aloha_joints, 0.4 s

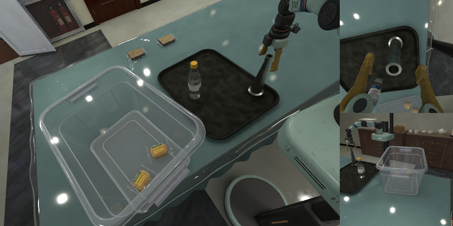R joints 17 71 45 0 63 90, 453 -123 229, 0 -1 -100, -96 29 -1, 100. Torso joints 975. Camera 21 449 756, 58 -11 -81, -38 -91 -14
[0.300, 1.246, 0.782, -0.008, 1.107, 1.569, 1.00, 0.975]

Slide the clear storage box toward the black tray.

[0.296, 1.136, 0.876, -0.001, 1.117, 1.561, 1.00, 0.975]
